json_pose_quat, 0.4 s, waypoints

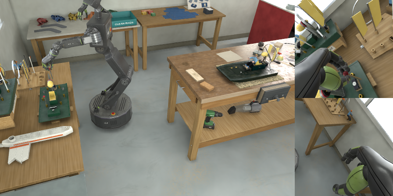R 301 -357 294, 0 1 -100, 58 82 1, 64, tips 15 7 124, 24 86 125, 6 87 126, -10 41 66, -21 39 59. L 293 594 217, 1 0 -100, -91 -41 -1, 6, tips 15 -35 124, 24 -55 125, 6 -56 125, -10 -42 57, -22 -41 51. Base. Camera -663 2154 1231, 8 -78 -62, -99 -10 1
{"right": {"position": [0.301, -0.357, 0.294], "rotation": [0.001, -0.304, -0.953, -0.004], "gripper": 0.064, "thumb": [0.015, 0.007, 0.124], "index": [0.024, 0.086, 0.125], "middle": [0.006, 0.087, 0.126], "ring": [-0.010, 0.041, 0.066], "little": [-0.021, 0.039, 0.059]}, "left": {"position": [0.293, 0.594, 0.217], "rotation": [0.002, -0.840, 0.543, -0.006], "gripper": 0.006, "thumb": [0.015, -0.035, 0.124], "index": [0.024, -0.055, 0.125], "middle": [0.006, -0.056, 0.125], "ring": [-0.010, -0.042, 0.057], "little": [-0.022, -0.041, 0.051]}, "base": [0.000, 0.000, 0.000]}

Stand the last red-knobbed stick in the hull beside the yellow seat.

{"right": {"rotation": [0.002, -0.304, -0.953, -0.004], "gripper": 0.065, "little": [-0.022, 0.039, 0.059]}, "left": {"position": [0.204, 0.669, 0.236], "rotation": [0.000, -0.839, 0.543, -0.004], "gripper": 0.000, "thumb": [0.015, -0.048, 0.120], "index": [0.022, -0.049, 0.122], "middle": [0.006, -0.047, 0.121], "ring": [-0.010, -0.042, 0.056], "little": [-0.022, -0.042, 0.051]}}
